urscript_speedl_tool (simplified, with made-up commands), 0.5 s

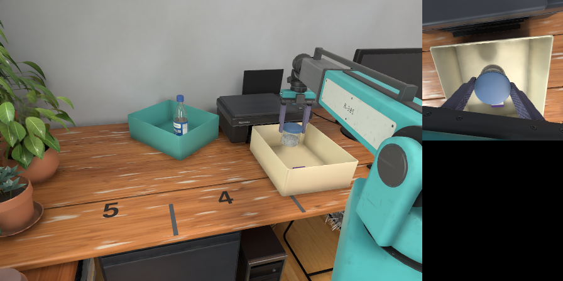R 353 481 974, 0 99 -11, 100 0 -1, 82. Camera 622, 1 49 87, 100 -3 0

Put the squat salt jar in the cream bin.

speedl(in_tool([0.018, 0.007, 0.120, 0.01, 0.00, 0.00]), a=5)
rq_move(103)
